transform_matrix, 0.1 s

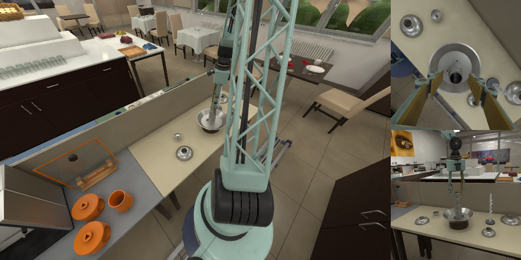R 512 -488 1053, 7 4 -100, 68 -74 1, 72. Camera 36 157 1628, 48 -45 -75, -69 -73 0
matrix: 0.733 0.677 0.066 0.512 0.676 -0.735 0.042 -0.488 0.077 0.013 -0.997 1.053; gripper: 0.072

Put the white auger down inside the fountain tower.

matrix: 0.784 0.618 0.057 0.520 0.616 -0.786 0.050 -0.504 0.075 -0.004 -0.997 1.088
